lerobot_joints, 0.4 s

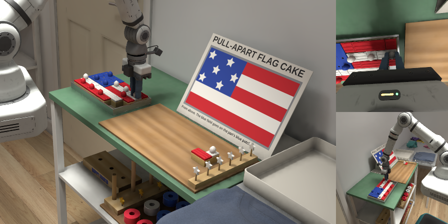R joints -17 47 109 0 24 4, 540 149 49, -1 0 -100, 23 -97 0, 17. Torso joints 583. Base. Camera -118 -1354 803, 42 79 -45, 89 -44 5
{"j1.pos": -17.2, "j2.pos": 47.4, "j3.pos": 108.8, "j4.pos": 0.0, "j5.pos": 24.1, "j6.pos": 4.0, "grip.pos": 15, "t1.pos": 582.8, "forward.pos": 0.0, "left.pos": 0.0, "turn_left.pos": 0.0}

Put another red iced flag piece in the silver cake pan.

{"j1.pos": -17.2, "j2.pos": 47.4, "j3.pos": 108.8, "j4.pos": 0.0, "j5.pos": 24.1, "j6.pos": 4.0, "grip.pos": 30, "t1.pos": 582.7, "forward.pos": 0.1, "left.pos": 0.0, "turn_left.pos": 0.0}
